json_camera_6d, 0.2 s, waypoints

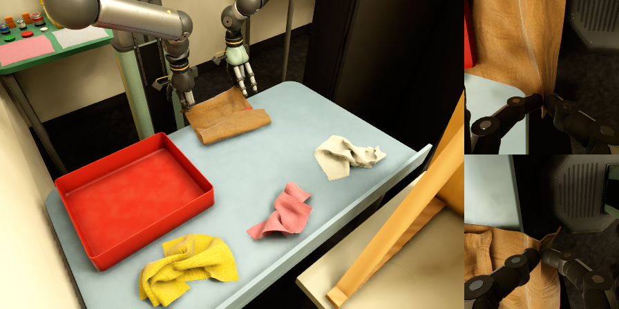R -158 -168 1096, 2 67 74, -60 -58 55, 0, tips 0 -11 145, 23 78 145, 0 6 147, -23 77 145. L 18 -268 1188, 7 76 65, -57 -51 65, 0, tips 0 11 145, 23 -84 143, 0 -6 146, -23 -80 144. Base. Camera 714, -2 -71 -70
{"right": {"position": [-0.158, -0.168, 1.096], "rotation": [-0.800, 0.455, -0.391, -0.599, -0.581, 0.551], "gripper": 0.000, "thumb": [0.000, -0.011, 0.145], "index": [0.023, 0.078, 0.145], "middle": [0.000, 0.006, 0.147], "ring": [-0.023, 0.077, 0.145]}, "left": {"position": [0.018, -0.268, 1.188], "rotation": [-0.820, 0.413, -0.397, -0.569, -0.505, 0.649], "gripper": 0.000, "thumb": [0.000, 0.011, 0.145], "index": [0.023, -0.084, 0.143], "middle": [0.000, -0.006, 0.146], "ring": [-0.023, -0.080, 0.144]}, "base": [0.000, 0.000, 0.000]}

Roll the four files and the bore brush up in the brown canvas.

{"right": {"position": [-0.152, -0.170, 1.082], "rotation": [-0.800, 0.454, -0.392, -0.600, -0.581, 0.550], "gripper": 0.000, "thumb": [0.000, 0.003, 0.138], "index": [0.023, 0.078, 0.145], "middle": [0.000, -0.016, 0.135], "ring": [-0.023, 0.078, 0.145]}, "left": {"position": [0.023, -0.272, 1.173], "rotation": [-0.820, 0.413, -0.397, -0.570, -0.519, 0.637], "gripper": 0.000, "thumb": [0.000, -0.004, 0.138], "index": [0.023, -0.088, 0.140], "middle": [0.000, 0.016, 0.134], "ring": [-0.023, -0.081, 0.144]}, "base": [0.000, 0.000, 0.000]}
